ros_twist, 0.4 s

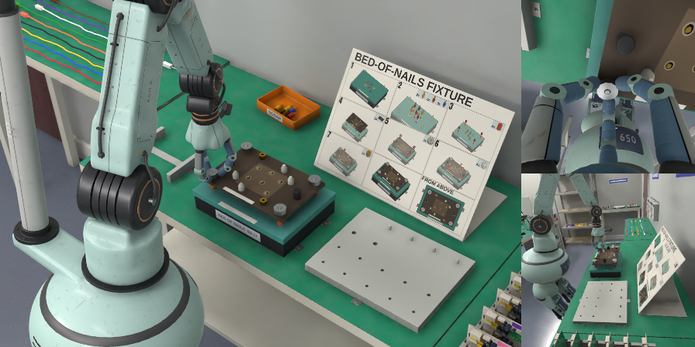R 300 104 908, 0 0 -100, -28 -96 0, 24, tips 0 -20 147, 17 10 146, -17 11 146. Base. Camera -673 -949 2081, 56 52 -64, 65 -76 -5

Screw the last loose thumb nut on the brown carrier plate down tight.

twist: {linear: {x: -0.001, y: -0.006, z: 0.083}, angular: {x: 0.00, y: 0.00, z: 0.29}}
gripper: {position: 0.045}
thumb: {thumb_x: 0.000, thumb_y: -0.025, thumb_z: 0.001}
index: {index_x: 0.025, index_y: 0.015, index_z: 0.001}
middle: {middle_x: -0.022, middle_y: 0.013, middle_z: 0.001}
cmd_vel: {linear: {x: 0.000, y: 0.000}, angular: {z: 0.000}}
